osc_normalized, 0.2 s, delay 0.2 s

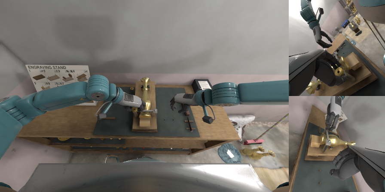R 365 -173 203, 0 1 -100, 65 76 1, 16, tips 16 31 124, 24 62 125, 7 62 125. L 361 49 212, 17 0 -98, -10 100 -2, 33, tips 15 -22 125, 24 -71 126, 6 -71 125. Base. Head 0 52. Camera 112 0 644, 61 0 -79, 0 -100 0

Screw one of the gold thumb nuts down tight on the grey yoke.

[0.000, 0.000, 0.000, 0.000, 0.000, 0.000, 0.66, 0.000, 0.000, 0.000, 0.000, 0.000, 0.000, 0.000, 0.000, 0.000, 0.003, 0.006, 0.002, -0.013, -0.011, 0.125, 0.31, 0.000, 0.000, 0.000, 0.000, 0.000, 0.000, 0.000, 0.000, 0.000, 0.000, 0.000, 0.000, 0.000, 0.000]
